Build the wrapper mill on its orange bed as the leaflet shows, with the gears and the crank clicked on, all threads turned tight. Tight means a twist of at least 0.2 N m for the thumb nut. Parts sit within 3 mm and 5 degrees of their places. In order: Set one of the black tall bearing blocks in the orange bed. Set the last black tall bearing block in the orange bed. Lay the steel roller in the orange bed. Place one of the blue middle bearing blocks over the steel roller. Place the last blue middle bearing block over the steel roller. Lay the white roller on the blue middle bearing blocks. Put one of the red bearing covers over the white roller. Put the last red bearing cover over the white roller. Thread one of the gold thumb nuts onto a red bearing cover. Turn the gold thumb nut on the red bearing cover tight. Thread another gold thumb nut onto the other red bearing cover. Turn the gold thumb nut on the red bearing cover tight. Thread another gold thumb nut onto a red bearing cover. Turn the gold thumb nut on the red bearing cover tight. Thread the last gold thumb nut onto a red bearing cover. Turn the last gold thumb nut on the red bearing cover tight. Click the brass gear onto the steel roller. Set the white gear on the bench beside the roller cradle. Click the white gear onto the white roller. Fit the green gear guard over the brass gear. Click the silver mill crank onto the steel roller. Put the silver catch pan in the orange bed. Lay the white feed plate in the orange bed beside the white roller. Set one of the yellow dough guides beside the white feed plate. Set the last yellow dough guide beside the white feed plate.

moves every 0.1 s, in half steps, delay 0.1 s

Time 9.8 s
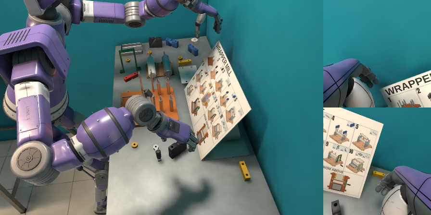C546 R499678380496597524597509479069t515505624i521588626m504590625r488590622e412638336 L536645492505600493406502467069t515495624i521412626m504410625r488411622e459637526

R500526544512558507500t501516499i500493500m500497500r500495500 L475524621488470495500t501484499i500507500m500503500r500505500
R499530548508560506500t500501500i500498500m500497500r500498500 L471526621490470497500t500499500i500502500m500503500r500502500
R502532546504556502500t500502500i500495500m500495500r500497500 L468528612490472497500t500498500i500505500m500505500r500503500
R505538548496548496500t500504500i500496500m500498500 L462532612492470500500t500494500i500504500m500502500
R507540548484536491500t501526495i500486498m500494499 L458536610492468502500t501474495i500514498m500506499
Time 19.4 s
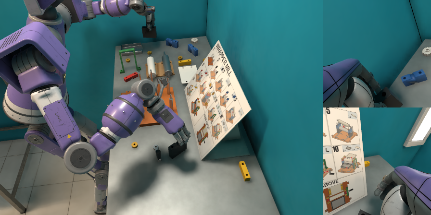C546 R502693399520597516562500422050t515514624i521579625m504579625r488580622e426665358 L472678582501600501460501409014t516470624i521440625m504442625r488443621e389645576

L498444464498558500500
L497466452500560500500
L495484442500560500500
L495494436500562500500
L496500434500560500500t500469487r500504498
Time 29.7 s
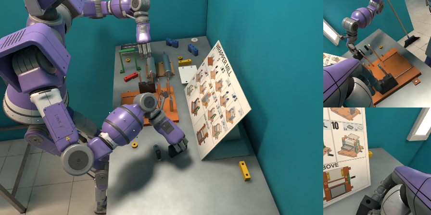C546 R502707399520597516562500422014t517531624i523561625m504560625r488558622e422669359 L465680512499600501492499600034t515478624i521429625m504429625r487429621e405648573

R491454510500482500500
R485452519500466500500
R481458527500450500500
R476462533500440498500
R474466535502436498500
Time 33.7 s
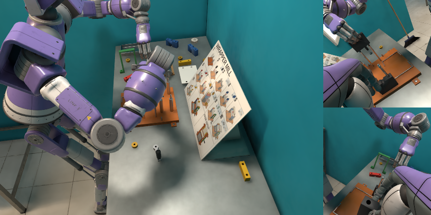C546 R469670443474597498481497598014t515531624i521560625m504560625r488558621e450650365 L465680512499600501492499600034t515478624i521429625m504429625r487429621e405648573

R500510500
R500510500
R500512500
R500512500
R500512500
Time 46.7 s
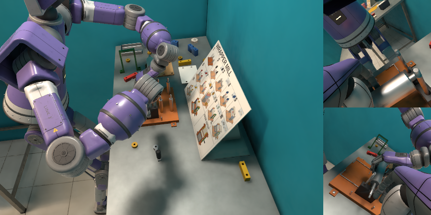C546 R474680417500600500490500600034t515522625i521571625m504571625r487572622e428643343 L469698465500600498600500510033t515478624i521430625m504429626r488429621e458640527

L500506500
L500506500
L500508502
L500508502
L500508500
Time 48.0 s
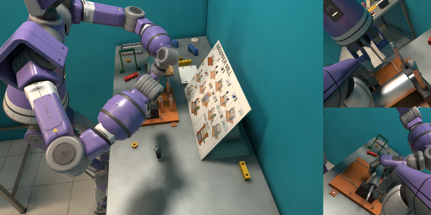C546 R474680418500600500490500600035t515521625i521573625m504570625r487572621e428643343 L469702465501600498600500510033t515478624i522430625m504430626r488429621e457642526

Rt500472499i495528498m502476462r502470467
Rt500475497i495523496m501486463r502475454
Ri498513497m501496475r501490462
Ri499504499m501498490r501498482
Rt500497500i500501500m500499494r501500494
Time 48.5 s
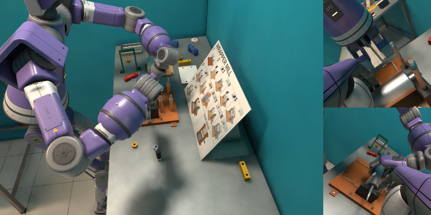C546 R474680418500600500490500600070t515490623i516606624m506544578r490540570e428643343 L469702465501600498600500510033t515478624i522430625m504430626r488429621e457642526

Rr500500497 Lt504462485
R498494504500502500500 L500502500t503472492i499516496m500509497r500503499
R495474514500504502500 Lt501492498i500505499m500503499r500501500
R492450528500508502500 L500500500t500501500i500499500m500499500r500499500
R490426544502512504500 Lt500501500i500499500m500499500r500498500
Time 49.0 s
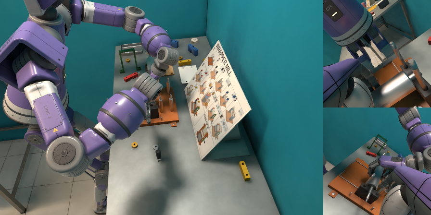C546 R473677419500600500492500600072t515487623i516606624m506544574r490540566e428643343 L469702465501600498600500510034t516479624i522430625m504429626r488429621e457643526

R487410551502516504500 Lt500501500i500498500m500498500r500498500
R485400557502516504500 L500498500t500501500i500498500m500498500r500497500
R483402559504516506500e560478533 L500494500t500505500i500494500m500494500r500494500
R483414561504518506500 L500478500t500508500i500492500m500492500r500491500
R480426565504520506500 L500458502t500505500i499494500r500495500
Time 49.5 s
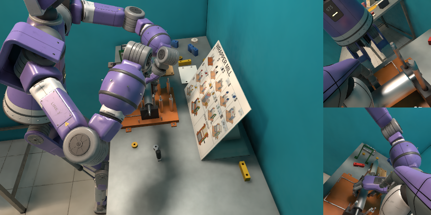C546 R469652434496600502506498600072t515488623i516606624m506544574r490540566e444638352 L469701465501600498600500510045t515484624i522424626m504424626r488423621e458642526

R478438575504522506500 L500430502
R478454579504524508500 L502414506500496500500m500500499e509456517
R475468587504526508500 L505420518500482500500
R475484591504526508500 L510444537500466502500t500499500
R471500599506528508500 L515464555498452502500
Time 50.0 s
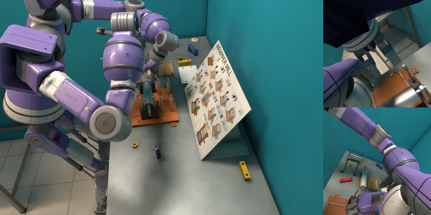C546 R463640454491599506527497596072t515488623i516606624m506544574r490540566e460634368 L469683468501600498598499518053t515487624i521420626m504420625r488419621e458633534

R470512603506530508500 L517476565498444502500
R468524602506532508500 L518482569500438500500
R471534599504530508500 L518484567500438500500e450484579
R471546597506530508500 L518486567500438500500
R473554589506526508500 L516490567500440502500
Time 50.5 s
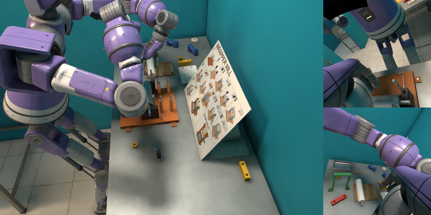C546 R455645481486598513552497585072t515488623i516606624m506544574r490540566e469636393 L474677485501600498576500565052t515487624i521420626m504420625r488419621e445630555

R476564579504524508500 L516494567500440502500
R478574575504522506500 L518498567500438500500
R480582567504520504500 L518504567500440500500
R483590559504518504500 L518508567498440500500e437486547
R485598551502516504500 L518510567498440500500
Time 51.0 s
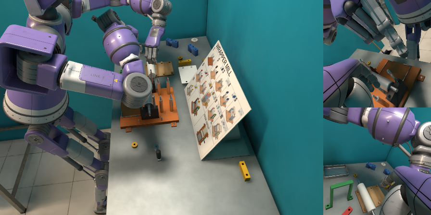C546 R450661499483597518567498574072t515488623i516606624m506544574r490540566e467646407 L478677500501600499535501594052t515487624i521420626m504420625r488419621e432629567

R485604547502516504500 L517514565500440500500
R486606545502514504500e463558524 L517520565500440500500
R486610545502514504500e461554522 L518520567500440500500
R488606543504514504500e459550522 L518522567500440500500
R488598539504512502500e459546522 L518522567500440500500
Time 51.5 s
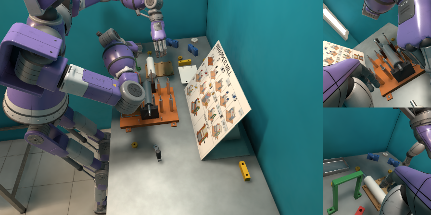C546 R446688513482596522577500564072t515488623i516606624m506544574r490540566e458661416 L483681518501600499481501598052t515487624i521420626m504420625r488419621e416626576

R490582534502510502500 L516524567500438500500
R493560524500508502500 L516520567500438500500
R495530512 L517520565500440500500
L518522567500440500500
L518522567500438500500
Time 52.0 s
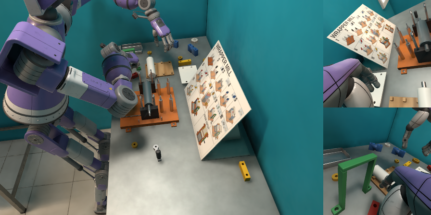C546 R443706520482595525581501558072t515488623i516606624m506544574r490540566e450669421 L488687537501600499428501569052t515487624i521420626m504420625r488419621e403623581

L518522567500440500500
L518520567500438500500
L519520565500438500500
L519518565500438500500
L518516567500438500500
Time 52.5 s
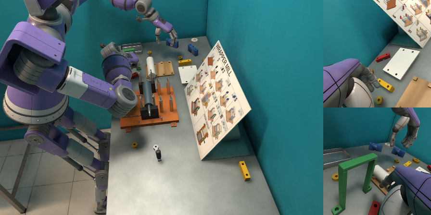C546 R443706520482595525581501558072t515488623i516606624m506544574r490540566e450669420 L493692555501600500402501521052t515487624i521420626m504420625r488419621e400623581

L518514567500438500500
L518512567500440500500
L518512567500438500500e520506495
L516512567500438500500
R500502500 L519510565502440500500
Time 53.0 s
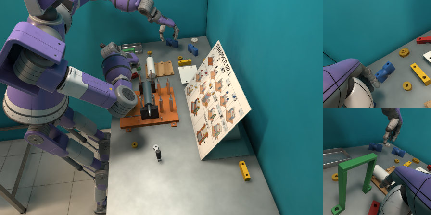C546 R443706520482595525581500558072t515488623i516606624m506544574r490540566e450669420 L497696571500600499404500471052t515487624i521420626m504420625r488419621e403625580

L517510565502440502500
L519508565500440502500
L517508559500444500500
L513506547500454500500
L510504535500466500500
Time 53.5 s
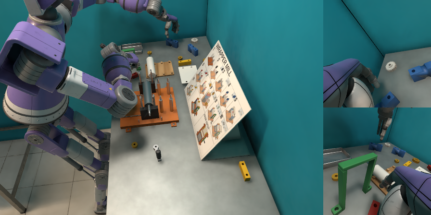C546 R443706520482595525581501558072t515488623i516606624m506544574r490540566e450669420 L502698589500600499436499423052t515487624i521420626m504420625r488419621e414630576

L505502518502482500500
L502500506502494500500
hold
hold
L500518498t500497500i500504500m500503500r500503500
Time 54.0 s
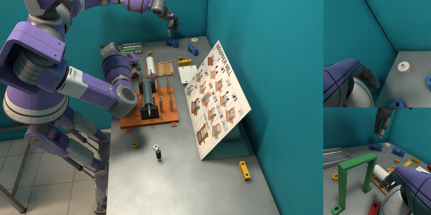C546 R443706520482595525581501558072t515488623i516606624m506544574r490540566e450669420 L503699592500600500445500416052t515487624i521420626m504420625r488419621e416631576

L500536496500502500500t500495500i500505500m500505500r500505500
L500548496i500505500e510512493
L500546498t500496500i500505500m500504500r500505500
L502544498t500496500i500506500m500504500r500505500
L500538498t500496500i500506500m500504500r500505500
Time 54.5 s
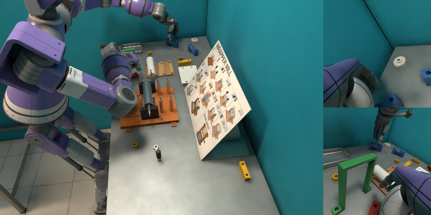C546 R443706520482595525581500558072t515488623i516606624m506544574r490540566e450669420 L503707592500600500444500417042t515482624i521426626m504425625r488425621e417633574

L500526500t499496500i500506500m500504500r500505500
L500516498t499496500i500506500m500504500r500505500
L500508500t500496500i500506500m500504500r500505500
Lt500496500i500506500m500504500r500505500
Lt500495500i500506500m500504501r500505500
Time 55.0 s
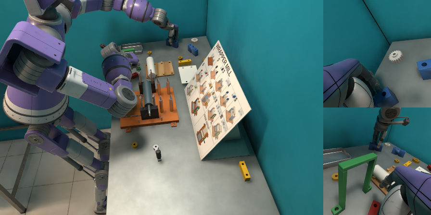C546 R443706520482595525581501558072t515488623i516606624m506544574r490540566e450669420 L503713591500600500444500417028t515476624i521435626m504432625r488433621e419636573

Lt500495500i500506500m500504501r500505500
Lt500495500i500507500m500505500r500505500
Lt500501500i500501500m500506500r500505500
Li500500499m500506500r499500500
Li500500499m500506500
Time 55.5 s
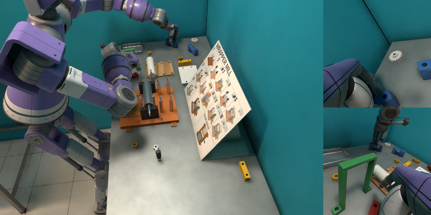C546 R443706520482595525581501558072t515488623i516606624m506544574r490540566e450669420 L503713592500600500444500417018t515474625i521441626m504440626r488440622e419636573

Lt500498499r500498500
Lt501484496i499509497m500503498r500502499
Lt502471491i499516494m501506496r501504499
Lt504464486i499520492m501509495r501504498
Li499521491m501511495r500503499
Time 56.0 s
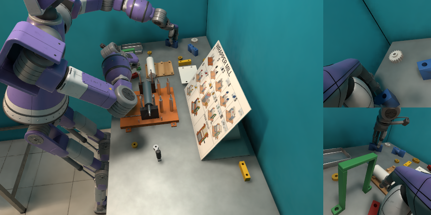C546 R443706520482595525581501558072t515488623i516606624m506544574r490540566e450669420 L503713592500600500444500417015t515472624i521442625m504442626r487441621e419636573

Lt503467486r500503499
L500498500500502500500
L498482498
L496462492500506500500
L490450471500518500500
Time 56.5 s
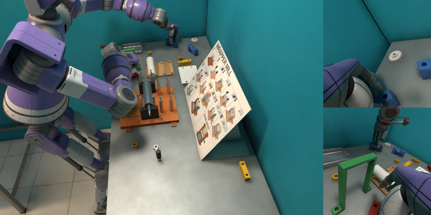C546 R443706520482595525581501558072t515488623i516606624m506544574r490540566e450669420 L503712591500600500443500418014t516471624i525443626m505442626r488441621e418636573

L481450447500534500500
L472456426500550500500
L467462410500560500500
L465466404500564500500
L465466400498566500500
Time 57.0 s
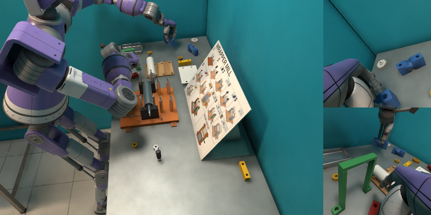C546 R443706520482595525581501558072t515488623i516606624m506544574r490540566e450669420 L498700577500600501420501440014t516471624i525443626m505442626r488441621e407629579

L465466404498564502500
L465466404498564502500
L463466402498566500500t504466486i495521491r501504499
L465466402498566500500
L465466404498564500500
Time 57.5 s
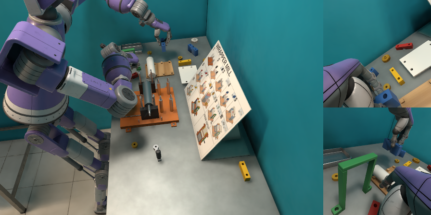C546 R443706520482595525581501558072t515488623i516606624m506544574r490540566e450669420 L487691549500600500400500500014t516471624i521442626m505442626r488442621e397622582

L465464402500564500500
L465464402500566500500
L465464400498566500500
L465466402498564502500e530496496
L465466402498566502500e538500494
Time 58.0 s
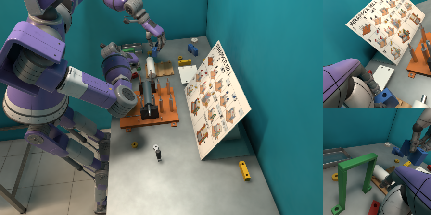C546 R443706520482595525581501558072t515488623i516606624m506544574r490540566e450669420 L479682527501600500414501550014t517471624i519442626m505443625r488443621e398621582

L465464402500566500500
L465466402500564500500
L465464400498566500500t502467486i500523490
L465466404498564502500
L469472414500558502500
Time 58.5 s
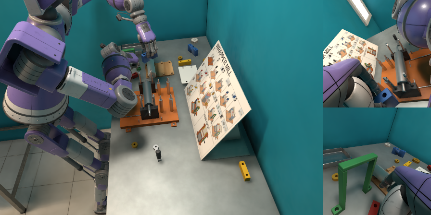C546 R443706520482595525581501558072t515488623i516606624m506544574r490540566e450669420 L470673501501600500456501590014t517471624i521442626m505443626r488443621e411623579

L472482424500550500500e572508466
L483506451498532500500e545508476
L491524473498516500500
L498522492
hold
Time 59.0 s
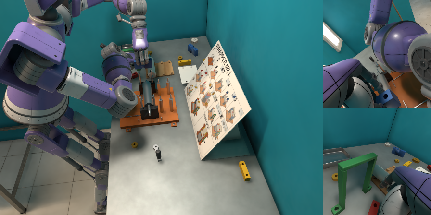C546 R443706520482595525581501558072t515488623i516606624m506544574r490540566e450670420 L464673485501600499492501600014t516472625i526444626m505442626r488441621e425626572

L500502500500500502500
hold
hold
hold
L502502498500496496500
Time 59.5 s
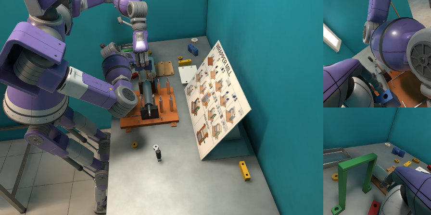C546 R443706520482595525581501558072t515488623i516606624m506544574r490540566e450670420 L464673485500600499492501600014t516472625i526444626m505442626r488441621e425627572

L506504496500494496500
L506502498500496496500i494521489m500509495r500504498
L504502500
L500504500
L500506500i499521490r500502499
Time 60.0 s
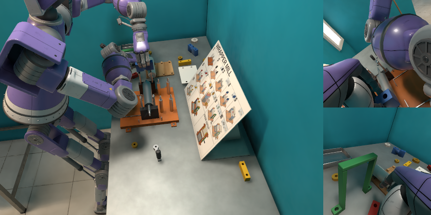C546 R443706520482595525581501558072t515488623i516606624m506544574r490540566e450670420 L465674484502600499489501599014t516472625i520443626m505443625r488443620e425627572

L500506500
L500506500
L500510500
L498512500
L498516500
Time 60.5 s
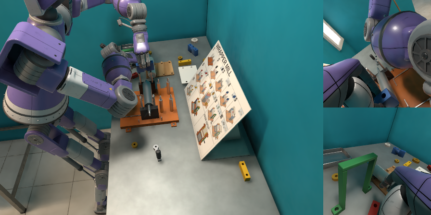C546 R443706520482595525581500558072t515488623i516606624m506544574r490540566e450670420 L465675484503600499489501599014t516471624i518443625m505443625r488444620e425627572

L500500500
Lm500508497r500500501
Li501520491m500509496r500501500
hold
hold
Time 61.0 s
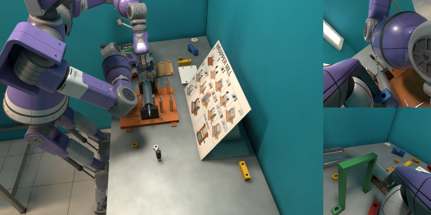C546 R443706520482595525581501558072t515488623i516606624m506544574r490540566e450670420 L465675484502600499489501599013t515471624i516442625m504443625r488444620e425628572

hold
L500500502
L498496502
L498492500502504500500
L496494500502514500500
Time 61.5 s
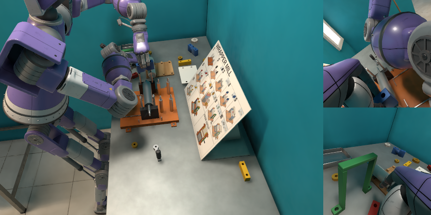C546 R443706520482595525581501558072t515488623i516606624m506544574r490540566e450670420 L465675485502600499489501599013t515471624i516442625m504443625r488444620e425627572

L496496500500522500500
L494498502500526500500
L494500502500524500500
L496502500t502467486i503522491r500501500
L500504500
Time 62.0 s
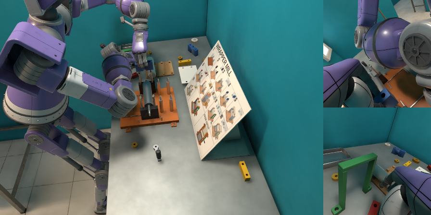C546 R443706520482595525581501558072t515488623i516606624m506544574r490540566e450670420 L463674485502600499508501600014t515471624i520442626m504443625r488444620e427628571

L500506500502500500500
L500506500t502465485i492516492r500505498
L500506500
L500510500t505464485i493516492
L500512500
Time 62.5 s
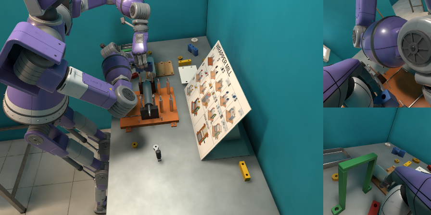C546 R443706520482595525581501558072t515488623i516606624m506544574r490540566e450670420 L463675485502600500508500600014t513472624i520443625m504443625r487443621e428628570

L500516500
L500500500
hold
Li500520491r501502499
hold
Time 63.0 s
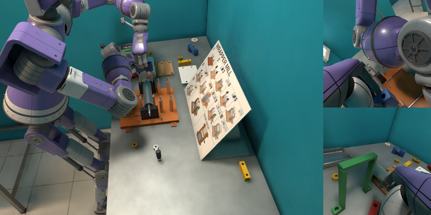C546 R443706520482595525581501558072t515488623i516606624m506544574r490540566e450670420 L463675485502600500508500600014t515471624i519442625m504443625r488444620e428628570

hold
hold
hold
L500498500t503466486i502521491r499500500
L500492500
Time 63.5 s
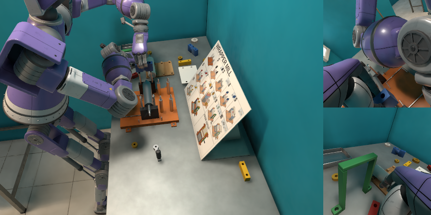C546 R443706520482595525581501558072t515488623i516606624m506544574r490540566e450670420 L463675485502600500508500600014t515472624i521442625m504443625r488444620e428628570

L502492500498498500500
L502494498498496500500i491516493r501504499
L502498498498494498500
L502502498t506464485
L500504500500500500500i496519491r500505498
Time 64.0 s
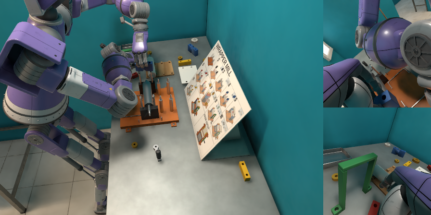C546 R443706520482595525581501558072t515488623i516606624m506544574r490540566e450670420 L464674484503600499505501600014t513472624i523443626m504442625r488441621e427628571

L500506500
L500506500
L500508500t506466486r500501500
L500510500
L498514500
